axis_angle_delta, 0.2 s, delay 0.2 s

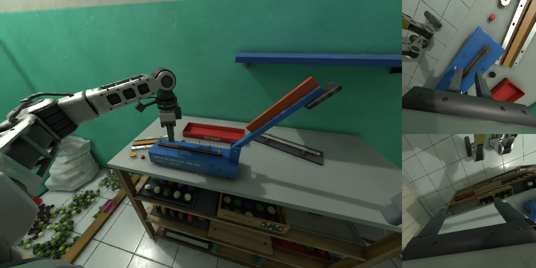R 319 -250 220, 0 0 -100, 0 100 0, 110. L 473 302 130, -1 1 -100, 84 54 0, 28. Base. Camera 122 34 427, 77 32 -56, 38 -93 0

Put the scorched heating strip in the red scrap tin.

right position: 0.0 0.0 0.0
left position: 1.6 -6.2 -0.7; rotation: -0.01 0.00 -1.00 21.5
